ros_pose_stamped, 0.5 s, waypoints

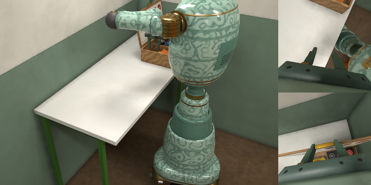R 635 -259 358, 45 13 -88, 26 -97 -1, 60. L 298 57 232, 1 0 -100, -94 -35 0, 50. Base. Camera -809 1352 1075, 57 -59 -57, -72 -69 0
right_pose: {position: {x: 0.6351, y: -0.2591, z: 0.3579}, orientation: {x: -0.962, y: -0.127, z: -0.238, w: 0.034}}
right_gripper: {position: 0.0600}
left_pose: {position: {x: 0.2981, y: 0.0571, z: 0.2325}, orientation: {x: -0.821, y: 0.571, z: -0.002, w: 0.002}}
left_gripper: {position: 0.0504}
base: {forward: 0.0000, left: 0.0000, turn_left: 0.000}

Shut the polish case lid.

right_pose: {position: {x: 0.6214, y: -0.2622, z: 0.3611}, orientation: {x: -0.962, y: -0.126, z: -0.240, w: 0.034}}
right_gripper: {position: 0.0569}
left_pose: {position: {x: 0.2978, y: 0.0572, z: 0.2325}, orientation: {x: -0.818, y: 0.575, z: -0.003, w: -0.001}}
base: {forward: 0.0003, left: -0.0008, turn_left: 0.000}
